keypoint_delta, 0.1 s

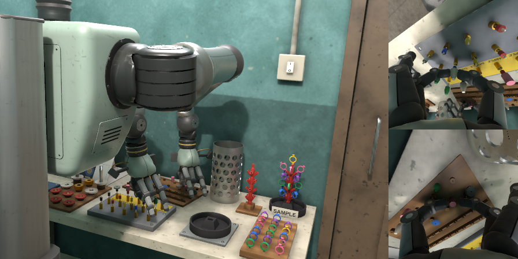R -1 486 1210, 3 100 -8, 38 -9 -92, 19, tips 0 -19 129, 23 102 129, 0 17 130, -23 102 129. L -121 450 1008, 16 99 2, -60 8 80, 9, tips 0 15 127, 23 -78 145, 0 -11 130, -23 -78 145. Base. Camera 500, 1 22 98, 100 -5 0

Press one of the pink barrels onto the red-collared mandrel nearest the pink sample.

R500500500503499493497501508t500505500i500500500m500496500r500500500 L499504500505500493495502507i500499500m500502500r500500500 B500500500
